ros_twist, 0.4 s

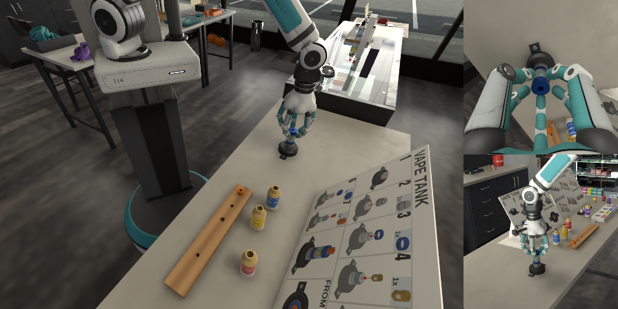R 422 457 977, 0 0 -100, 83 -56 0, 39, tips 0 -28 147, 26 -9 146, 17 22 146, -16 23 146, -26 -8 147. Camera 904 21 1434, -67 29 -69, 38 92 1

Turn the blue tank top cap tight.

twist: {linear: {x: 0.000, y: -0.002, z: -0.001}, angular: {x: 0.00, y: 0.00, z: 1.98}}
gripper: {position: 0.039}
thumb: {thumb_x: 0.000, thumb_y: 0.000, thumb_z: 0.000}
index: {index_x: 0.000, index_y: 0.000, index_z: 0.000}
middle: {middle_x: 0.000, middle_y: 0.000, middle_z: 0.000}
ring: {ring_x: 0.000, ring_y: 0.000, ring_z: 0.000}
little: {little_x: 0.000, little_y: 0.000, little_z: 0.000}
